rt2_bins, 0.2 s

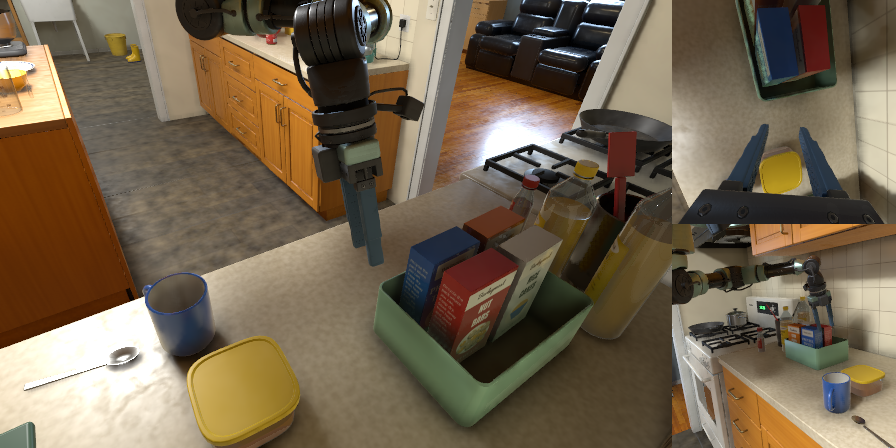R 451 365 204, 15 25 -96, 85 46 25, 44. Camera 826 386 504, -80 -13 -58, -19 98 4

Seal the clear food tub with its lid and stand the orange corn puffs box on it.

0 103 153 138 134 141 137 96
